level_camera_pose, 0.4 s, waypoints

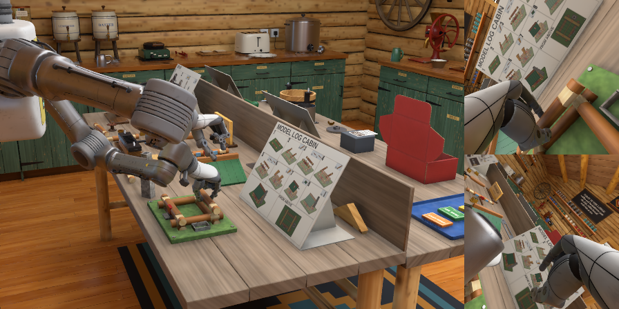R -40 457 1386, 39 91 14, 51 -34 79, 20, tips 14 26 135, 16 76 135, 6 47 79, -11 44 71. L -82 662 1528, -10 92 39, -93 5 -37, 10, tips 16 -33 134, 17 -69 135, 7 -49 68, -11 -46 60. Base. Camera 729, 0 32 95, 100 0 0
R490614596539591514551466579020t500500500i500500500m500500500r500500500 L480666632490592539407505463010t500500500i500500500m500500500r500500500 B500500500

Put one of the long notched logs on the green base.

R490614596539591514551466579019i500499500 L479665633490592539407505463000t502485495i502515495m500501501r500501501
